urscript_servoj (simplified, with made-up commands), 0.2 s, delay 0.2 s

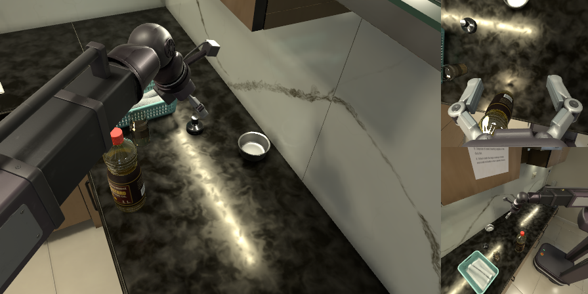R joints -43 95 64 -12 -65 33, 602 464 309, 44 15 -89, 23 -97 -5, 70. Torso joints 843. Camera 377 -68 805, 33 59 -74, 90 -44 5
servoj([-0.7498, 0.095, 0.064, -0.2082, -1.1346, 0.5788])
rq_move(1)
set_torso([0.843])

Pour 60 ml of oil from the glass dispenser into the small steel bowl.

servoj([-0.9098, 0.092, 0.061, -0.3700, -1.0089, 0.7048])
